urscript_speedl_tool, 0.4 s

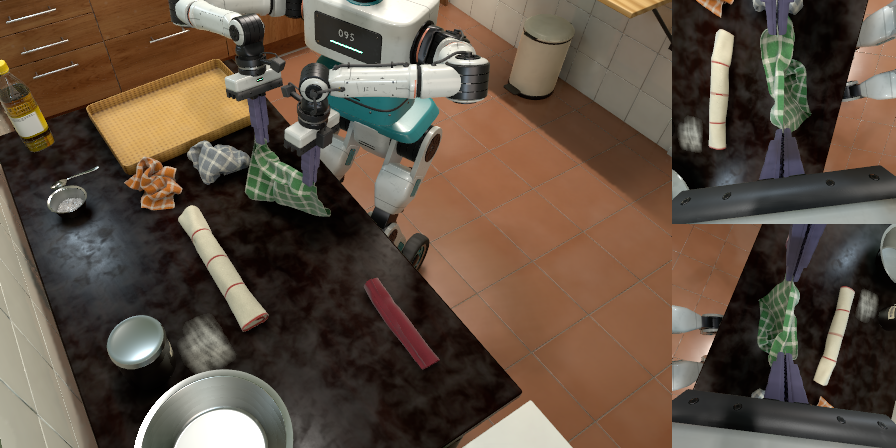R -180 918 1045, 6 96 -28, -72 -16 -67, 2. L -60 934 923, -8 100 -5, 64 9 76, 2. Base. Camera 1897, 0 77 64, 100 0 0

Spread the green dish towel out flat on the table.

speedl(in_tool([0.004, -0.027, -0.127, 0.01, -0.05, 0.25]), a=5) # right
rq_move(255) # right
speedl(in_tool([0.023, -0.004, -0.140, 0.12, 0.03, 0.34]), a=5) # left
rq_move(255) # left
set_base([0.000, 0.000, 0.000])
